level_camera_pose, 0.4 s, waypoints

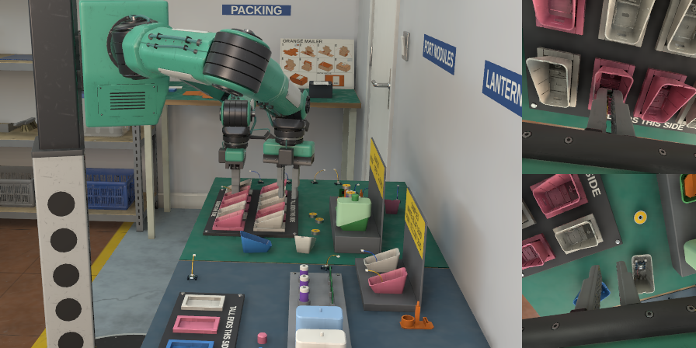R 67 471 1536, 0 100 1, 98 0 -22, 20. L -63 542 1787, 0 100 1, -5 0 -100, 7. Base. Camera 1382, 0 27 96, 100 -1 0
R517618634500600501598500478020 L484636697500600501495500400007 B500500500

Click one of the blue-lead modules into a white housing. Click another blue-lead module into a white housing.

R517598634502600500597498478020 L487623700499600500502501400008
